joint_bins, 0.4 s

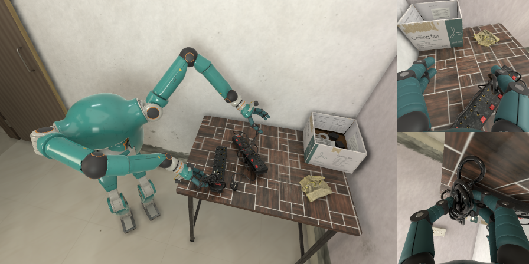R joints 134 5 -106 83 38 -38 -15, 466 332 63, 47 65 -60, -88 37 -29, 25, tips 0 -24 145, 12 21 146, -12 15 146. L joints 46 143 -79 106 -58 -15 -75, 389 752 197, 69 50 -53, 54 -84 -8, 106, tips 0 63 145, 12 -60 147, -12 -59 147. Torso joints 356. Camera 977 -9 972, -63 37 -68, 51 86 0

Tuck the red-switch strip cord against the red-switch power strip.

129 138 121 126 128 168 106 21 128 128 128 128 128 128 128 128 128 164 102 105 95 35 136 162 255 128 127 129 128 123 127 128 123 127 128
